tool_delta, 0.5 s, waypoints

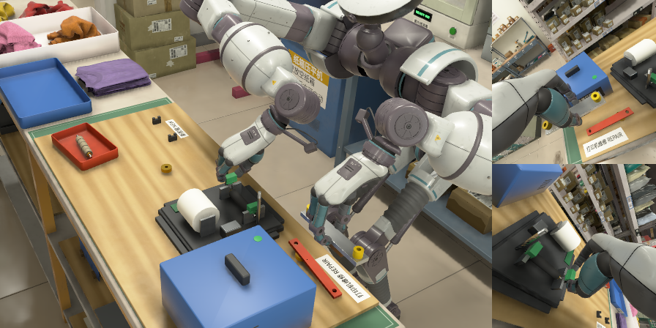R -9 861 1187, -25 90 35, -87 -5 -49, 12, tips 21 34 153, 23 79 155, 9 55 79. L 195 781 906, 0 100 0, 85 0 53, 25, tips 21 -35 156, 31 -81 157, 4 -81 157. Base. Camera 1815, 2 57 82, 100 -3 0

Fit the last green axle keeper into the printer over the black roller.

R507499515500500500488t501511497i502488497m500500501 L500500500500500500485t500462488i499517495m502518493
